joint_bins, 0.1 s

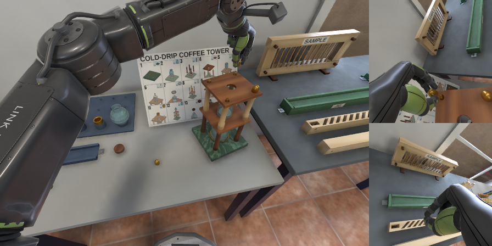R joints 89 64 -49 82 -118 98 -153, 522 -481 1094, -1 0 -100, 94 -35 -1, 0, tips 15 41 123, 18 52 125, 7 44 68, -10 41 61, -22 40 55. L joints 104 -6 -86 51 84 -64 23, 592 -155 1035, 3 -2 -100, -79 61 -4, 10, tips 15 -35 123, 24 -59 125, 6 -61 124, -10 -43 56, -22 -42 51. Torso joints 338. Base. Camera 101 -1 1304, 66 2 -75, 2 -100 0

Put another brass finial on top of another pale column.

128 128 128 128 128 128 128 0 128 128 128 128 128 128 128 128 128 128 128 128 128 128 128 126 132 126 138 123 133 134 0 128 128 128 128 128 128 128 128 128 128 128 128 128 128 128 128 128 128 128
